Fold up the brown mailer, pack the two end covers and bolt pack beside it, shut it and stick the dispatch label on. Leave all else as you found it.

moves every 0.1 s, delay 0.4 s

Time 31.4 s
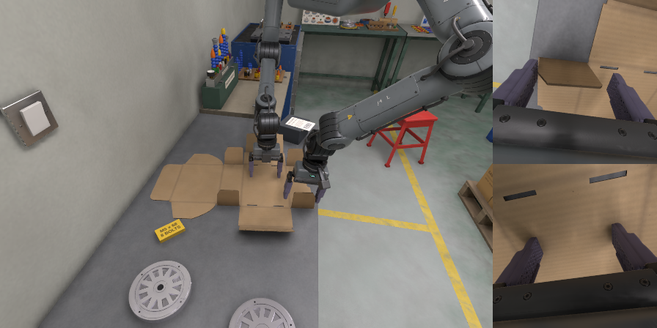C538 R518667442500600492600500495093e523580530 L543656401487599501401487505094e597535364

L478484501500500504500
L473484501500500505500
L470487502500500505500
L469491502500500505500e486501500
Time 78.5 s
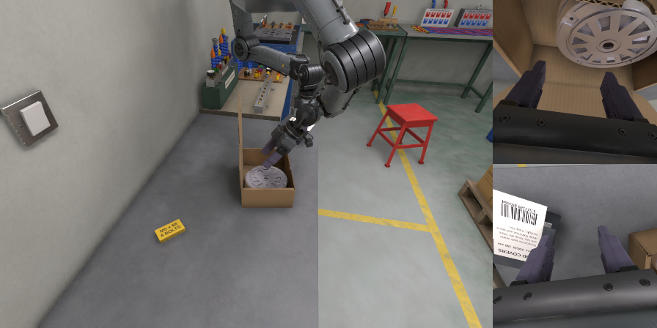C538 R557640487500600500494500400060e500580555 L515642437439579496500495400074e552543385

L506501448502495496500
L506500447502494496500
L506500447502494496500
L507501447501495496500
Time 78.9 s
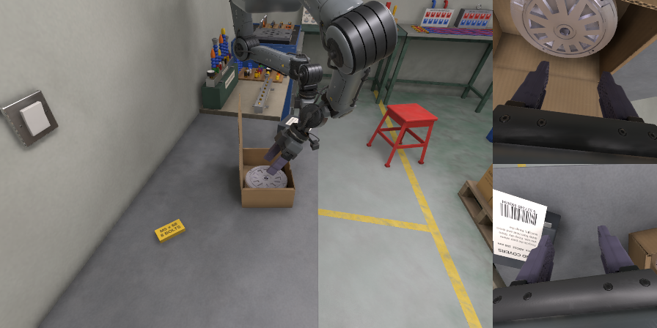C538 R557640487500600500494500400060e500580555 L518639419443582494507497400066e549530375

L506501448501495496500
L506500448502495496500
L505500448502495496500
L502501448502494496500
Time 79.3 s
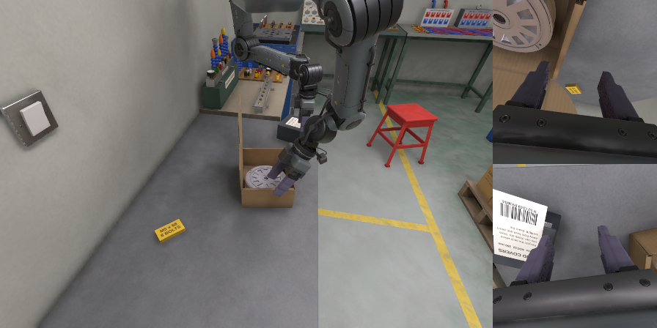C538 R557640487500600500494500400060e500580555 L520639395448585491515499401066e544516368

L492501451502493495500
L480500456502493495500
L467500468502493495500
L457501480502494495500
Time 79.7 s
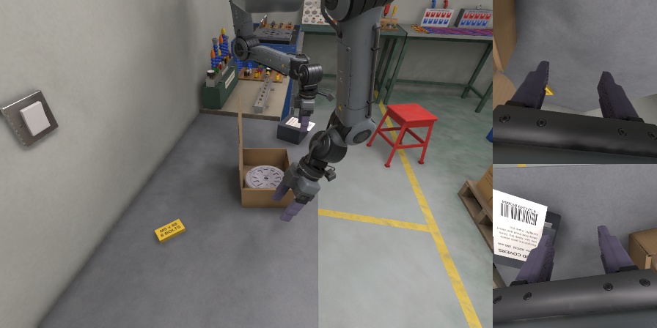C538 R557640487500600500494500400060e500580555 L522639372454588490523501403066e540507366

L451501489502494495500
L449500493501494496500
L449500495501495496500
L449501498502495495500
